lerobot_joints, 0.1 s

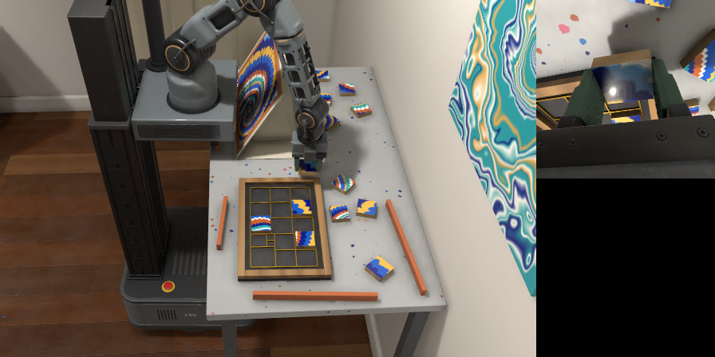R joints 28 38 122 1 20 -119, 390 -171 884, 0 1 -100, 100 -1 0, 51. Torso joints 587. Base. Camera 262 -1329 2007, 1 70 -71, 100 0 1
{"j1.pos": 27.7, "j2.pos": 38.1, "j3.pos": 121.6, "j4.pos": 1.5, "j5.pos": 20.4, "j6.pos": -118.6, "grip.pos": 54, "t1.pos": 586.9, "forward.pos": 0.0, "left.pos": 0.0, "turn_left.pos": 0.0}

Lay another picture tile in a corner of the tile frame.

{"j1.pos": 35.5, "j2.pos": 40.0, "j3.pos": 118.4, "j4.pos": 0.1, "j5.pos": 21.6, "j6.pos": -126.7, "grip.pos": 47, "t1.pos": 586.9, "forward.pos": 0.1, "left.pos": 0.0, "turn_left.pos": 0.0}
